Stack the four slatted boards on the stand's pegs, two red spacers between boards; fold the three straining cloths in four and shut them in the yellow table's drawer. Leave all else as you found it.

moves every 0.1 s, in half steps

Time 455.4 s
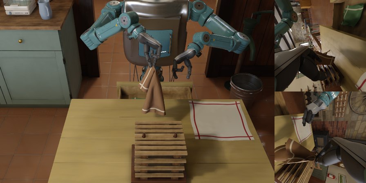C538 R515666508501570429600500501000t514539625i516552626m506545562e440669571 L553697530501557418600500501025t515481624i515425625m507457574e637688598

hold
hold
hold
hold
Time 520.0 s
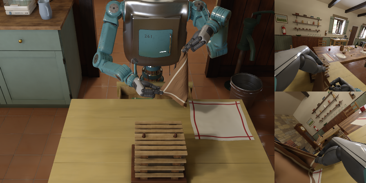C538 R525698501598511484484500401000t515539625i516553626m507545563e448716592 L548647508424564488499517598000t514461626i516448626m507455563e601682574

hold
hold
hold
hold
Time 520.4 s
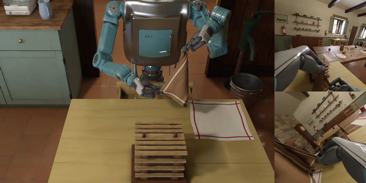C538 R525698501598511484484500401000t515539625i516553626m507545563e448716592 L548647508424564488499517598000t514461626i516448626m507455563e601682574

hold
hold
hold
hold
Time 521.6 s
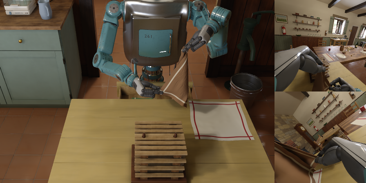C538 R525698501598511484484500401000t515539625i516553626m507545563e448716592 L548647508424564488499517598000t514461626i516448626m507455563e601682574

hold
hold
R493498501498500504500 L503500499
R486494503499498508500 L507502499
R477488503500498511500 L511504500501500498500
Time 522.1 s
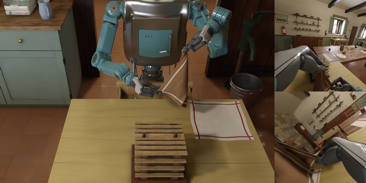C538 R523697501598514485485499401000t515539625i516553626m507545563e446716592 L549647508424564488499517598000t514461626i516448626m507455563e601682575

R472484504500498515500 L513508501503500497500
R471482503499498517500 L513508501504500495500
R471482503499496517500 L513508499502500494500
R472480504499496517500 L511510500502498496500
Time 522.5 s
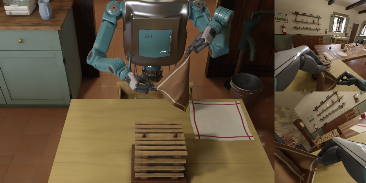C538 R517694502596526487487497401000t515539625i516553626m507545563e440712591 L552649508426567489499515599000t514461626i516448626m507455563e603682575

R472480504499496517500 L511512500502498496500
R474478505499498517500 L511512500502500496500
R474478505499498517500 L509512499502500496500
R474478505499496517500 L509512499502500494500
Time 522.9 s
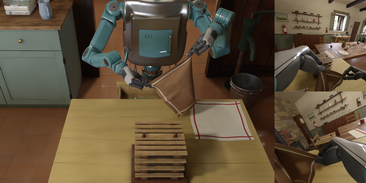C538 R511690503592538488489495401000t515539625i516553626m507545563e435706588 L554652508428569489499514599000t514461626i516448626m507455563e604683576

R476476505499496517500 L508514501
R478476506499496517500 L508516501502500496500
R476474505499498517500 L507516499503498497500
R479472504499498517500 L504516500503498497500
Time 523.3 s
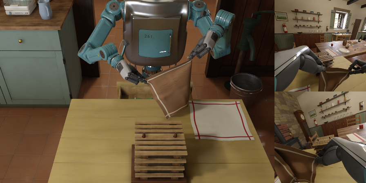C538 R506685504587548490492493401000t515539625i516553626m507545563e430700586 L556655508430571490499513599000t514461626i516448626m507455563e605684576

R479472504499496517500 L504518500502500496500
R481472505499496517500 L504518500502500496500
R481472505499496517500 L502518501502500496500
R482470506499496517500 L500520500502500494500
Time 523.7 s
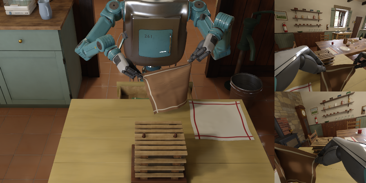C538 R501679505579560492496492400000t515539625i516553626m507545563e428693584 L556660508432573491499511599000t514461626i517448626m507455563e606686577

R485470505499498517500 L500520500
R485470505501498518500 L500520500502498496500
R485468505501496518500 L500522500502498496500
R485468505499496517500 L498522499502500494500
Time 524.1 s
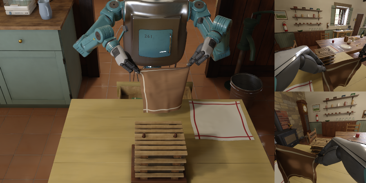C538 R499673507572569494499492400000t515539625i516553626m507545563e427685581 L556664508434575492499510599000t514461626i517448626m507455563e606688578

R488470504499498517500 L498520499
R490476502498498514500 L498518499502498496500
R493482501499498508500 L500512500
R494492500500500504500 L502506501
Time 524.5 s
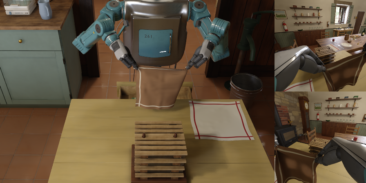C538 R497668507565576494502491400000t515540625i516553626m507545563e427679579 L555668508436576492499509600000t514461626i517448626m507455563e606690579

hold
hold
hold
hold
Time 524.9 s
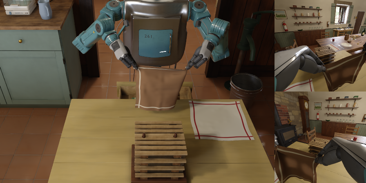C538 R497668507564577494502492400000t515540625i516553626m507545563e427679578 L555668508436576492499509600000t514461626i517448626m507455563e606690579

hold
hold
hold
hold
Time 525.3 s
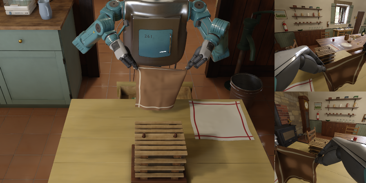C538 R497668507564577494502491400000t515540625i516553626m507545563e427679578 L555668508436576492499509600000t514461626i517448626m507455563e606690579

hold
hold
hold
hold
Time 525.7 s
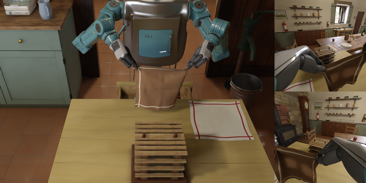C538 R497668507564577494502491400000t515540625i516553626m507545563e427679578 L555668508436576492499509600000t514461626i517448626m507455563e606690579

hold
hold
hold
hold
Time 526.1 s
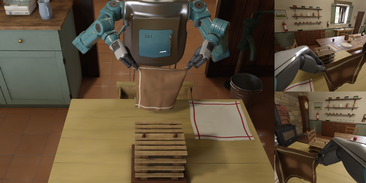C538 R497668507564577494502491400000t515540625i516553626m507545563e427679578 L555668508436576492499509600000t514461626i517448626m507455563e606690579

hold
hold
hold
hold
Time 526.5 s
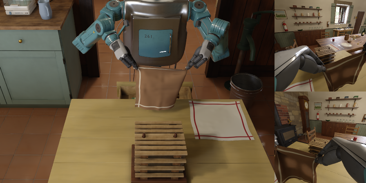C538 R497668507564577494502491400000t515540625i516553626m507545563e427679578 L555668508436576492499509600000t514461626i517448626m507455563e606690579

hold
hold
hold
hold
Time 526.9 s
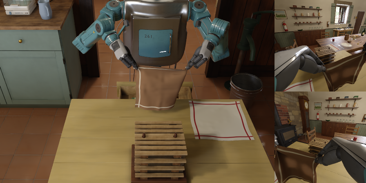C538 R497668507564577494502491400000t515540625i516553626m507545563e427679578 L555668508436576492499509600000t514461626i517448626m507455563e606690579

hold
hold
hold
L503498499501500498500
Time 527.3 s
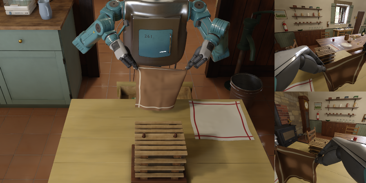C538 R497668507564577494502491400000t515540625i516553626m507545563e427679578 L555668508436576492499509600000t514461626i517448626m507455563e606690579

R497498501 L503498499498504495500
R497500501 L502500501493510491500
R497500501502500501500 L503500503488516486500
R498500504501500503500 L501500503485520483500
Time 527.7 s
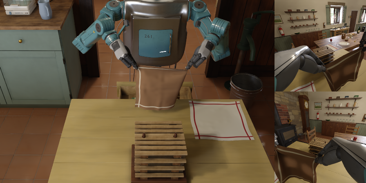C538 R497668508564577495502492400000t515540625i516553626m507545563e427679578 L555668509441581493509515598000t514461626i517448626m507455563e606689578

R500500504501500503500 L500498504484522481500
R498500504501500503500 L498498504483524478500
R498500504501500503500 L498500504483524478500
R498502504501502503500 L500500506482522480500
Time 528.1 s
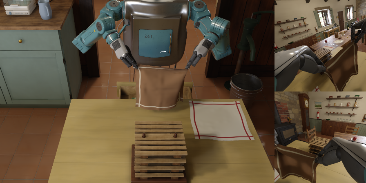C538 R497669509562579496502493400000t515540625i516553626m507545563e427678578 L554669510453588492529524593000t514461626i517448626m507455563e607687578

R500502504 L500500506482522480500
R500500504501500503500 L500500506482522480500
R500500504 L498500506482522480500
R500500504501500503500 L497500507482524480500
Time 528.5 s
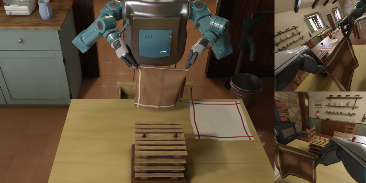C538 R497669510560580496502494400000t515540625i516553626m507545563e427678578 L554669511465593487547530583000t514461626i517448626m507455563e609685578

R500502506 L497498507482524480500
R500502506501500503500 L497498507482522480500
R500502504e493494501 L497500507484522481500
R502500505499500502500 L499502508482522480500
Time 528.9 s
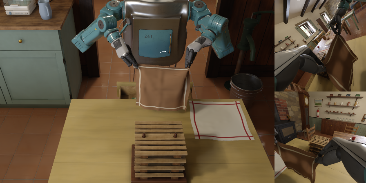C538 R497669511559581496501494400000t515540625i516553626m507545563e427677578 L554669512476595479565531569000t514461626i517448626m507455563e609684577

R501500507499500502500 L499500508482520480500
R501500507500500504500 L498500510482520480500
R500500506 L496502509482520480500
R500500506499500502500 L497502507482522482500
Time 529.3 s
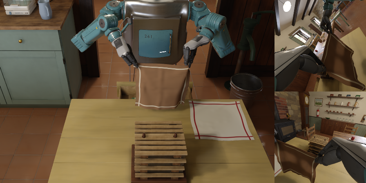C538 R497669513557582496502494400000t515540625i516553626m507545563e426676578 L554669514487594469579529554000t514461626i517448626m507455563e611683578

R500500506499500502500 L499502508480520481500
R501500507499500502500 L498502510480520481500
R501500507498500504500 L498502510480520481500
R499502508 L498502510480518481500
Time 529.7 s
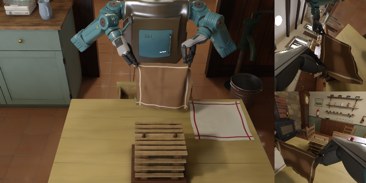C538 R497669514555583495502493400000t515540625i516553626m507545563e426676579 L554670515493590457589525539000t514461626i517448626m507455563e612683578

R501500509499500502500 L499502513478518480500
R501500509499500502500 L500502511478520480500
R501500507497500503500 L498502510478520480500
R500502506497500503500 L498504510477518482500
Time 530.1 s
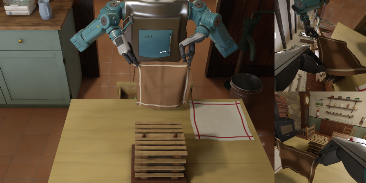C538 R497670516554584494502492400000t515540625i516553626m507545563e425676579 L554670517500582443596516522000t514461626i517448626m507455563e615683580

R499502508 L500504511477518482500
R501500509498500504500 L500502511480518481500
R501500509497500503500 L499502513481520479500
R501500509497500503500 L500502511481520479500
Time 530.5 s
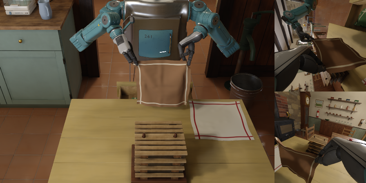C538 R497670518552585492502490401000t515540625i516553626m507545563e424677580 L554670519502570429600501504000t514461626i517448626m507455563e618684581

R500500511 L500504511482520480500
R502500512498500504500 L500504511484520481500
R500502511 L499504513487520479500
R500502511498500504500 L501502513488518478500
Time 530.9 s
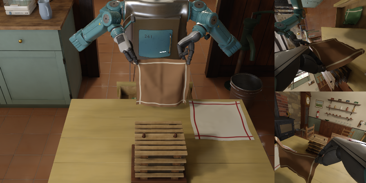C538 R497670520550586491502489401000t515540625i516553626m507545563e423677580 L554670521501561421598486490000t514461626i517448626m507455563e620683582

R500500511497502503500 L502502512488518478500
R500500511497502503500 L500502511488518478500
R500502511498500504500 L499502513487518475500
R499502513 L499502513487516473500
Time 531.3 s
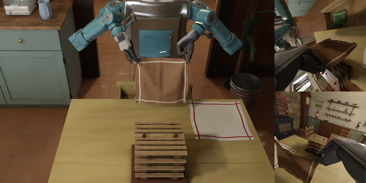C538 R497670522548587489501487401000t515540625i516553626m507545563e422677581 L554670523500554416593469481000t513461625i517448626m507455563e621681582

R501500513498500504500 L500504515488516471500
R501500513 L500504515488516471500
R501502513497500503500 L500504515490514472500
R500502515497500503500 L499502513491514470500
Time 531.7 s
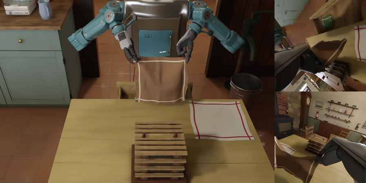C538 R497671525546588487501485401000t515540625i516553626m507545563e422677581 L554671527501545411580446474000t513461625i517449626m507455563e622678582

R500502515498500504500 L498502514489514469500
R500502515498500504500 L500502515489514469500
R500500515498500504500 L500504515491512470500
R501500513498502504500 L498502514493512471500
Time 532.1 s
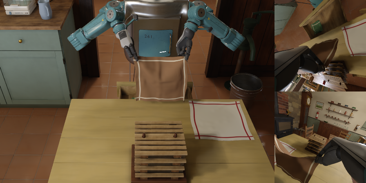C538 R497671529543589486502483401000t515540625i516553626m507545563e421677582 L554671530501537407562427472000t513460625i517449626m507455563e621674581

R500500511 L500502511495508476500
R500500506499500502500 L501500509495506485500
R500500504 L500500504499502493500
L500500500
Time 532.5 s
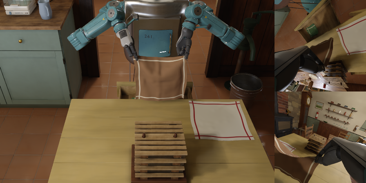C538 R497671530542589485501483402000t515540625i516553626m507545563e421676582 L554671531502535406553420472000t512460625i517449626m507455563e621671580

R500500500 L498500499500500500500
hold
hold
hold
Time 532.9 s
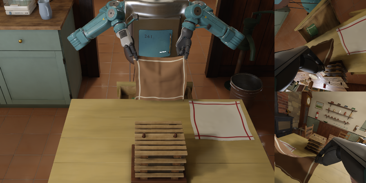C538 R497671530542589485501483401000t515540625i516553626m507545563e421676582 L554671531501534406553420472000t512460625i517449626m507455563e620671580

hold
hold
hold
hold
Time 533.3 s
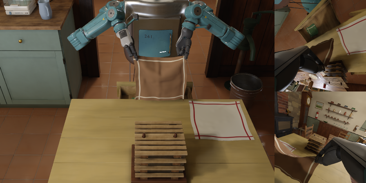C538 R497671530542589485501483401000t515540625i516553626m507545563e421676582 L554671531501535406553420472000t512460625i517449626m507455563e620671580

hold
hold
hold
hold
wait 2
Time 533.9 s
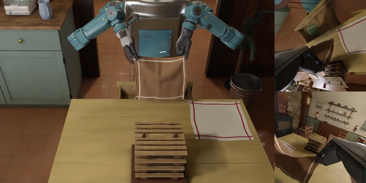C538 R497671530542589485501483401000t515540625i516553626m507545563e421676582 L554671531501535406553420472000t512460625i517449626m507455563e620671580

R499500508 L501500509
R497502518 L502502520
R496502526 L504502532
R495504533 L504502538
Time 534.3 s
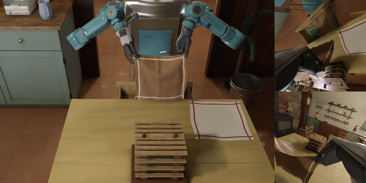C538 R496671534542589485501483402000t515540625i516553626m507545563e419677583 L554672536501534406553420472000t512460625i517449626m507455563e622672580

R495506533 L504504538
R496506531 L503506536
R497506527 L502508531
R498510525 L502510527e512494507
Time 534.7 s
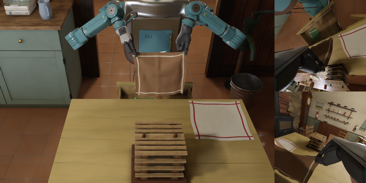C538 R495673541542589485501483402000t515540625i516553626m507545563e417677585 L555673544501534406554420472000t512460625i517449626m507455563e623672582

R500516522 L499516523e518488509
R501520520 L500520522e513496510
R499528517 L500528515e510512508
R499536513 L500536511
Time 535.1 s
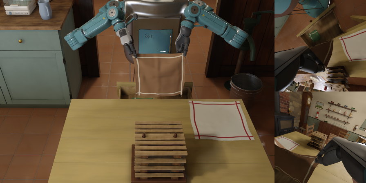C538 R495678545542589485501483402000t515540625i516553626m507545563e415680588 L555678548502534406554420472000t512460625i517449626m507455563e626672584

R500538504 L500540504
R501538498 L500538500
R500532494 L500532496
R499526491 L500524489
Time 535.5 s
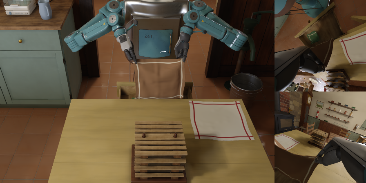C538 R496685544542589485501483402000t515540625i516553626m507545563e413684591 L555686547502534406553420472000t512460625i517449626m507455563e628677586

R499518482 L501518483
R499512476497500501500 L501512477
R501508470 L500508468
R502508464497500501500 L500506463502500501500
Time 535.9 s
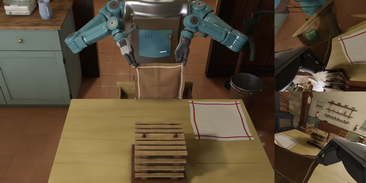C538 R496688539542589484502482402000t515540625i516553626m507545563e414686591 L555688542502535406554421471000t512460625i517449626m507455563e628678586

R502506460496500500500 L501506461
R500506459496500500500 L500506459
R500506459496502500500e507498494 L500506459503500499500
R501508461496502500500 L502508460e487510495
